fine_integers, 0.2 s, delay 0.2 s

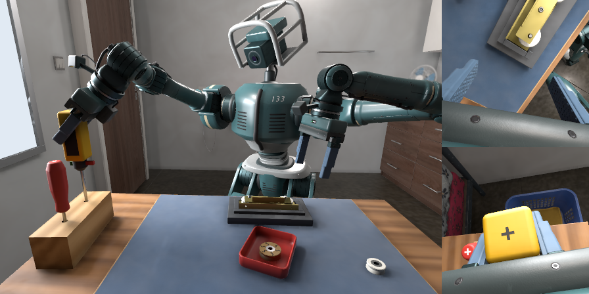R 648 -255 1029, 33 -61 -72, -88 -48 0, 42. L 348 213 937, 12 -13 -98, -75 -67 0, 96. Base. Camera 966 289 1147, -85 -45 -27, -46 89 -1
64803,-25486,102939,22359,-13241,9093,4188,34801,21332,93690,27892,-12509,2515,9556,0,0,0

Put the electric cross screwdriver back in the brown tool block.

64709,-25475,101333,22352,-13216,9031,2861,34779,21334,93703,27894,-12510,2522,9556,-9,13,0
